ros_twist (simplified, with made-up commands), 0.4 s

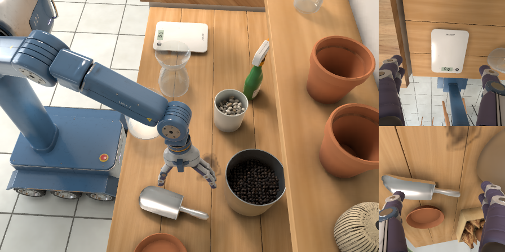R 681 -487 104, 14 -23 -96, 99 2 14, 126, tips 0 -75 146, 12 74 147, -12 74 147. L 665 225 260, 2 0 -100, 0 -100 0, 126, tips 0 75 145, 12 -74 147, -12 -74 147. Camera 692 -834 950, -1 53 -85, 100 5 2

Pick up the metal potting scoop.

right_twist: {linear: {x: -0.002, y: -0.097, z: -0.057}, angular: {x: -0.06, y: -0.23, z: -0.56}}
right_gripper: {position: 0.126}
right_thumb: {thumb_x: 0.000, thumb_y: 0.000, thumb_z: 0.000}
right_index: {index_x: 0.000, index_y: 0.000, index_z: 0.000}
right_middle: {middle_x: 0.000, middle_y: 0.000, middle_z: 0.000}
left_twist: {linear: {x: 0.000, y: 0.000, z: 0.000}, angular: {x: 0.00, y: 0.00, z: 0.00}}
left_gripper: {position: 0.126}
left_thumb: {thumb_x: 0.000, thumb_y: 0.000, thumb_z: 0.000}
left_index: {index_x: 0.000, index_y: 0.000, index_z: 0.000}
left_middle: {middle_x: 0.000, middle_y: 0.000, middle_z: 0.000}
